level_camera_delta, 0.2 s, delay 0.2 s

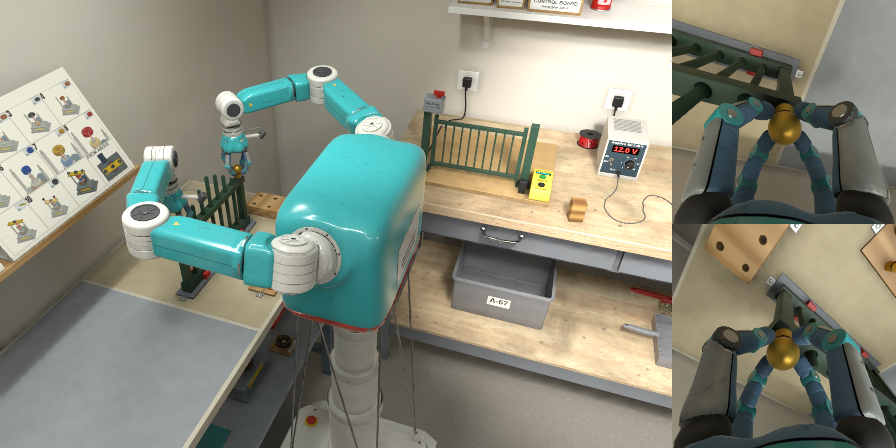R -316 910 1535, 0 100 0, -43 0 -90, 28, tips 0 -21 123, 19 0 123, 0 21 123, -22 0 123. L -436 910 1221, 1 100 -1, 66 -1 -75, 28, tips 0 22 123, 21 0 123, 0 -19 123, -20 0 123. Base. Camera 1132, -1 59 81, 100 1 0

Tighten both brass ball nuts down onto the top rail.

R501499499501399500507t500497500i505500500m500504500r498500500 L501498500499399500506t500502501i503500500m500495500r495500500 B500500500
